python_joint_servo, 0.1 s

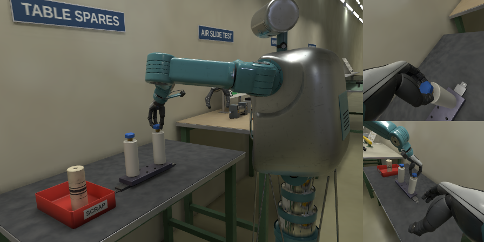R joints 96 55 -81 136 -107 59 -109, 393 -72 291, -18 38 -91, 92 40 -1, 72, tips 15 3 124, 21 90 126, 4 90 125. L joints 110 41 -109 101 66 -53 56, 577 162 219, -1 0 -100, -97 26 1, 31, tips 15 -24 124, 21 -70 125, 4 -70 125. Torso joints 291. Camera -267 1068 472, 60 -77 -19, -79 -61 -5
right.servo_j([1.684, 0.957, -1.408, 2.372, -1.867, 1.022, -1.897])
right.gripper.move(0.072)
right.move_thumb(0.015, 0.003, 0.124)
right.move_index(0.021, 0.090, 0.126)
right.move_middle(0.004, 0.090, 0.125)
left.servo_j([1.920, 0.715, -1.902, 1.765, 1.158, -0.929, 0.979])
left.gripper.move(0.031)
left.move_thumb(0.015, -0.024, 0.124)
left.move_index(0.021, -0.070, 0.125)
left.move_middle(0.004, -0.070, 0.125)
torso.move(0.291)

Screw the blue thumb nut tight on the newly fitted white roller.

right.servo_j([1.684, 0.958, -1.408, 2.372, -1.866, 1.022, -1.898])
right.gripper.move(0.073)
right.move_index(0.021, 0.091, 0.126)
left.servo_j([1.883, 0.758, -1.864, 1.669, 1.461, -0.774, 0.369])
left.gripper.move(0.016)
left.move_thumb(0.016, -0.036, 0.121)
left.move_index(0.021, -0.061, 0.123)
left.move_middle(0.005, -0.066, 0.124)
